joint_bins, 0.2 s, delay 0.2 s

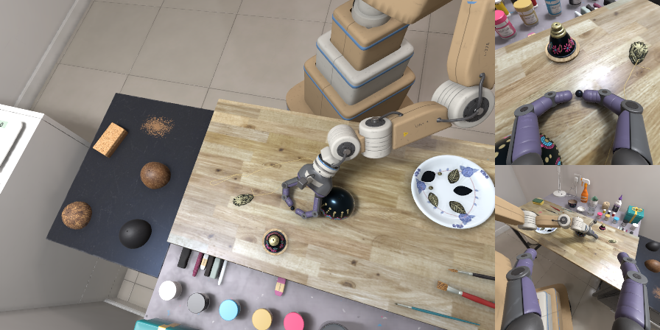R joints 96 17 -55 133 -72 -14 -138, 297 68 361, 24 82 -52, 96 -27 2, 126, tips 0 -74 146, 0 74 147. L joints 17 34 -18 89 -12 -52 142, 553 420 4, 72 19 -67, 25 -97 0, 14, tips 0 15 130, 0 -15 131. Torso joints 441. Camera 619 589 839, -2 -38 -92, -87 47 -17

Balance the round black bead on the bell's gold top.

128 128 128 128 128 128 128 255 128 128 128 128 128 128 128 128 128 128 128 128 128 6 128 126 128 128 130 128 128
